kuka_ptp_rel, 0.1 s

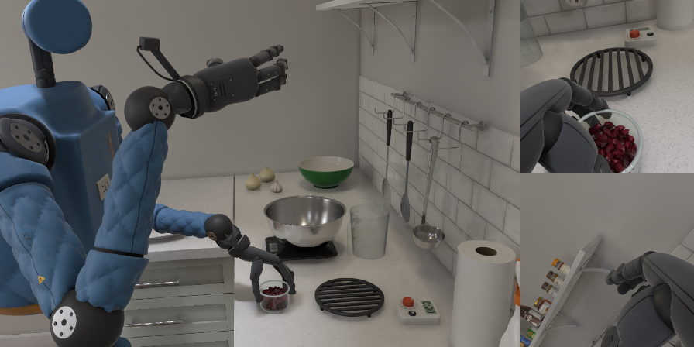R joints 36 40 1 137 -119 54 -72, 430 -178 647, 22 96 16, 97 -23 6, 96, tips 17 -13 122, 29 106 124, 6 107 125, -18 107 121. L joints 9 13 -36 96 -5 -55 70, 472 69 40, 14 -42 -89, -95 -32 0, 73, tips 16 -5 124, 28 -96 126, 6 -95 125, -17 -92 121. Torso joints 588. Camera 418 -1027 702, 3 96 -29, 100 -5 -5

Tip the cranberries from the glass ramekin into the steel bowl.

L: PTP_REL {A1 0.40, A2 0.57, A3 -0.59, A4 0.38, A5 0.27, A6 -0.40, A7 0.65}
L: GRIP(58.3)
